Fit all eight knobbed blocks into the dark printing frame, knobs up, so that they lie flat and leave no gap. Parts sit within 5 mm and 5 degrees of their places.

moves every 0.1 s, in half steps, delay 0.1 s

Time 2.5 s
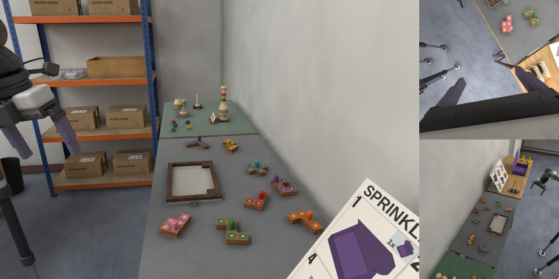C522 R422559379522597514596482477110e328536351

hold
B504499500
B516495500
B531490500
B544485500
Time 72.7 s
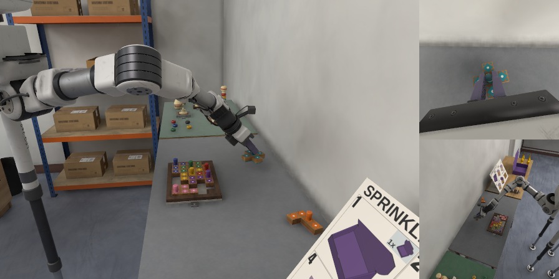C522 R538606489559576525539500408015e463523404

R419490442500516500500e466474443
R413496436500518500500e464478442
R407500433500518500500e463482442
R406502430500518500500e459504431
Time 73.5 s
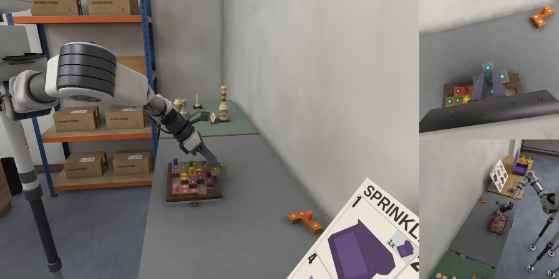C522 R501604462564576511516500401015e447520378

R460510470500508502500
R478514482500506500500
R489526493e506516501
R496536499
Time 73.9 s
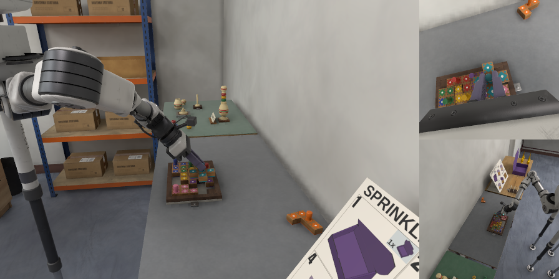C522 R493606456564576507510501401015e443522372

R500534500
R500526500
R500514500
hold
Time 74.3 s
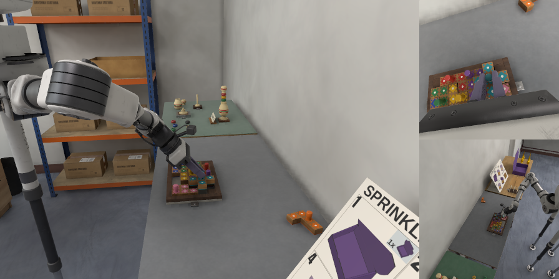C522 R493613457564576507511500401015e445527372

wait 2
R499502498
R499506498
R500510500500498500500
R500510500
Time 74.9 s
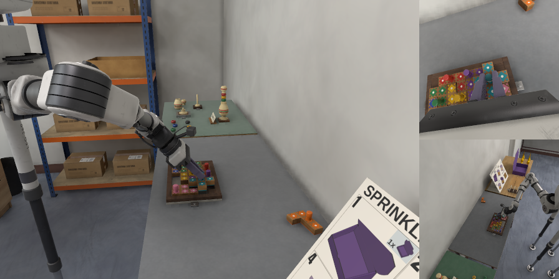C522 R493614456564576507511500401015e445528372

R500510500
R500510500
R500512500
R500512500
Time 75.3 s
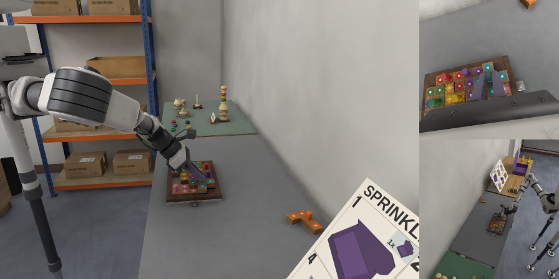C522 R493616456564576508511500401015e445530372

R500512500
R500512500
R500510500
hold
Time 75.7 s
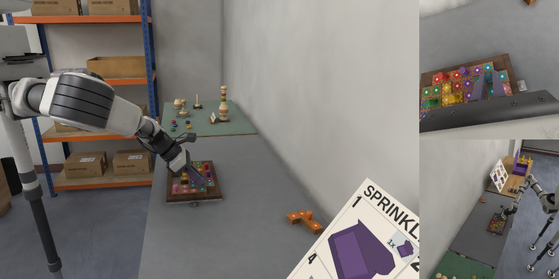C522 R493619456564576508511500401015e445532372

R500502500e503494505
hold
hold
R500502500500500500511
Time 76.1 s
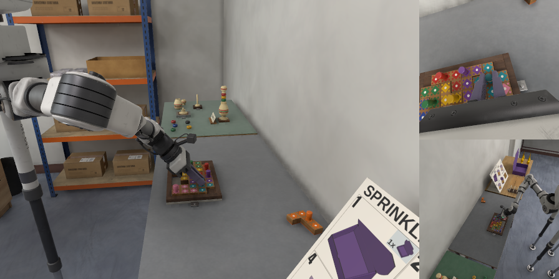C522 R493619456564576507511500401015e446532373

hold
hold
hold
R500500500
hold
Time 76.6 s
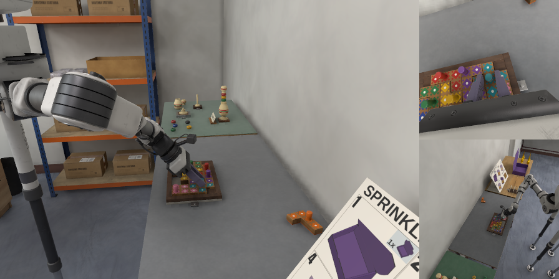C522 R493619456564576507511500401026e446532373

R500494500
R500470500
R505448497500502500500
R521450489500510500500
R542464477500518500512e498470508
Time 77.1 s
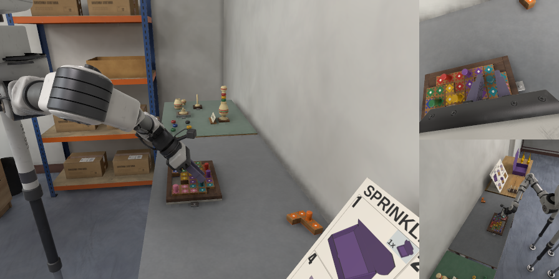C522 R493614456564576507511500401026e445528372

R566472466500528502500e504476509
R581474456500536502500e510484517
R592476450500542500500e516496518
R599482446500546500500e525506526
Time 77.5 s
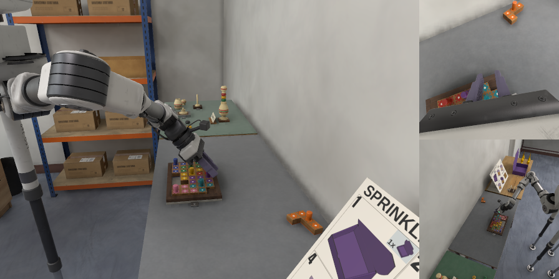C522 R506607449564577495492500400032e445523374

R602492444500546500500e529512532
R602500444498546500500
R602506444498546500500
R602512444500548500500
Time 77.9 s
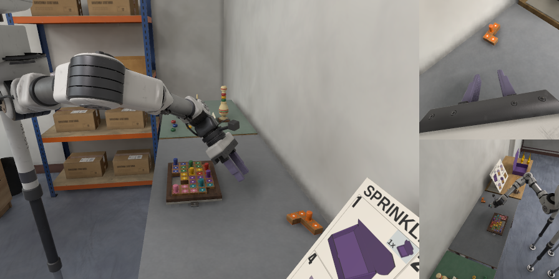C522 R527605438558577474459500409038e451525381

R600518444500548498500
R597518447499546498500
R587518453498540500500
R575516460498534500500
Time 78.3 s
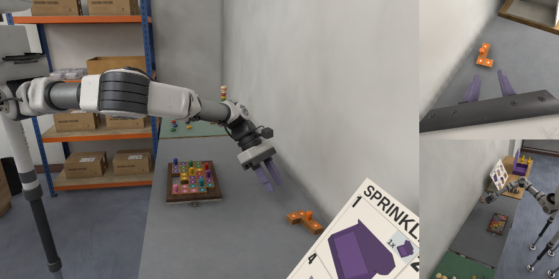C522 R548608426546577456431500428038e460534392

R557512468499526498500
R538508478500518498500
R521504491
R507502498498502500500
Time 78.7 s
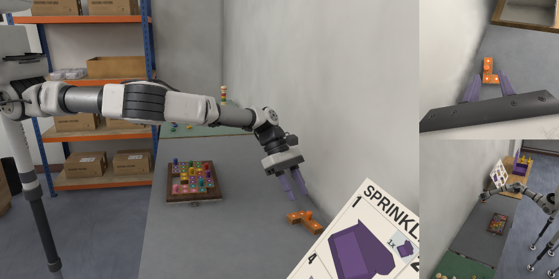C522 R561610419536577448417500444038e466541404

hold
hold
R510516492500500498500
R521534482500500498493
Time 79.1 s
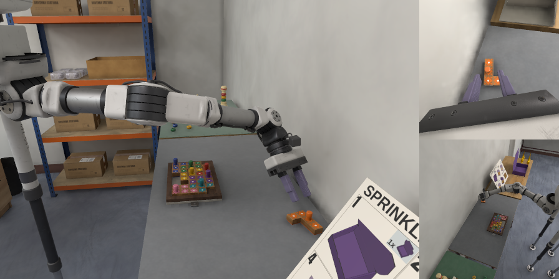C522 R562611419535577447417500445038e466542406

R522544476
R520542478
R512532482
R507522489
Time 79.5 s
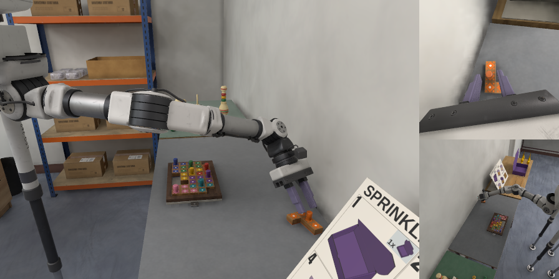C522 R566619414536577447417500445031e467547409

R503510495
hold
hold
R500500500500500500469
hold
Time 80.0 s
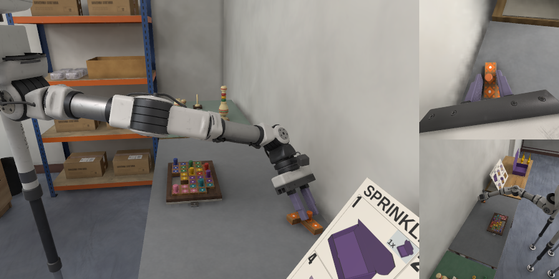C522 R567621413536577447417500445031e467550409

hold
hold
hold
hold
hold
